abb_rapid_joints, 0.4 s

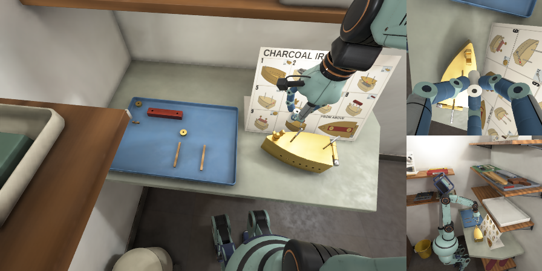R joints 17 -14 119 6 58 14, 321 -87 217, 10 0 -99, 83 -55 9, 14, tips 0 -15 146, 13 7 147, -13 8 146. Torso joints 162. Base. Head -7 59. Camera 48 202 597, 51 -6 -86, -11 -99 0
MoveAbsJ [17.4,-13.9,119.2,5.7,58.4,13.6], vmax, fine, tool0;
g_MoveTo 14.2;
Set_thumb [0.0,-15.5,145.7];
Set_index [13.2,7.3,146.6];
Set_middle [-12.6,7.7,146.4];
Set_torso [162.3];
Set_base [0.0,0.0,0.0];
Set_head [-6.5,58.9];

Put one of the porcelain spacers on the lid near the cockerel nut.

MoveAbsJ [24.4,-10.0,115.5,4.4,64.9,7.7], vmax, fine, tool0;
g_MoveTo 0.0;
Set_thumb [0.0,-8.5,143.0];
Set_index [1.9,1.9,141.3];
Set_middle [-1.9,2.1,140.4];
